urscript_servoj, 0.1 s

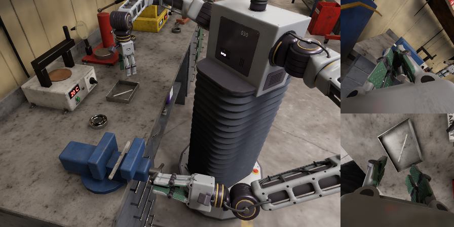R joints 122 72 -120 120 -81 86 -136, 473 -320 141, 0 0 -100, 3 -100 0, 60. L joints 79 78 -107 102 45 31 -89, 639 299 118, 71 -70 -1, -34 -36 87, 14. Torso joints 345. Camera 801 605 685, -40 -64 -66, -85 52 1
servoj([2.1350, 1.2546, -2.0982, 2.0917, -1.4153, 1.4963, -2.3818]) # right
rq_move(119) # right
servoj([1.3792, 1.3585, -1.8752, 1.7879, 0.7926, 0.5473, -1.5533]) # left
rq_move(223) # left
set_torso([0.345])

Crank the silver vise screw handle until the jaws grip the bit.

servoj([2.1348, 1.2558, -2.0986, 2.0921, -1.4161, 1.4962, -2.3823]) # right
servoj([1.3605, 1.4300, -1.8239, 1.9649, 0.8773, 0.4604, -1.6528]) # left
rq_move(255) # left
